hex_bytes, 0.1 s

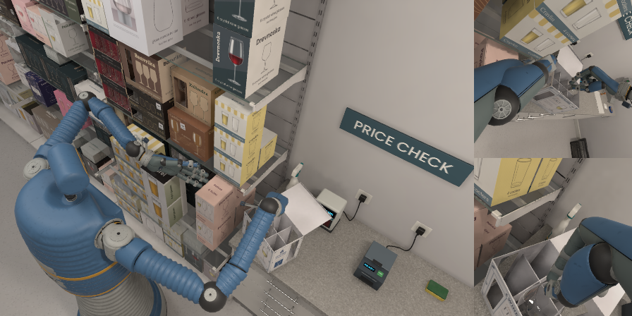R 241 1456 997, 0 100 1, 45 -1 89, 0, tips 26 64 197, 30 89 200, 11 72 101, -19 69 90. L -188 1329 1074, 50 16 -85, -74 -43 -52, 46, tips 92 -165 118, 47 -229 154, 8 -245 163, -30 -226 162. Camera 1735, 4 72 69, 100 -6 0

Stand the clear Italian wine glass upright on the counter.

8018036F48037FB7F4FFF800800800800800800800800800800800800800800800800800800B2A800800800800800800800800800800800800
